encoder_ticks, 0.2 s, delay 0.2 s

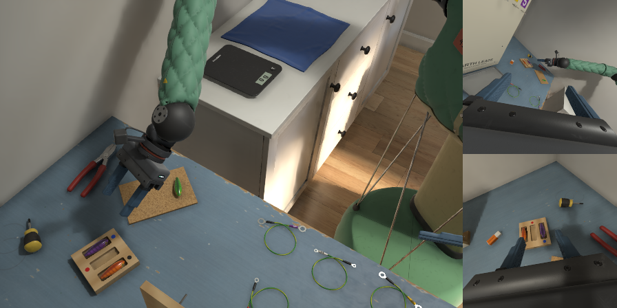R joints 107 26 -126 93 44 -34 -96, 976 -42 130, 73 25 -63, 32 -95 0, 60. L joints -10 53 28 137 -91 48 13, 587 379 296, 73 -66 -19, -53 -72 44, 110. Torso joints 619. Camera 950 540 910, -24 -60 -76, -93 37 0
3269,2347,612,3111,2553,1660,955,60,1939,2655,2363,3611,1015,2592,2195,110,619

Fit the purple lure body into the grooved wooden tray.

3274,2352,612,3120,2554,1658,956,60,1939,2655,2362,3612,1014,2592,2196,110,619
